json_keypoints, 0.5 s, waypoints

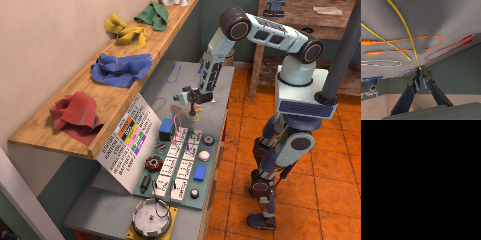R 580 2 874, 61 -58 -54, 69 72 0, 8. Base. Camera 244 1104 1721, 21 -72 -66, -97 -25 -3
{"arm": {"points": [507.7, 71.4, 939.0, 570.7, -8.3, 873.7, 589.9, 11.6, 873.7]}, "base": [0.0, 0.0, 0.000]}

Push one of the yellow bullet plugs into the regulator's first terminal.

{"arm": {"points": [478.1, 131.5, 1129.1, 497.4, 49.3, 1043.2, 516.6, 56.4, 1043.2]}}
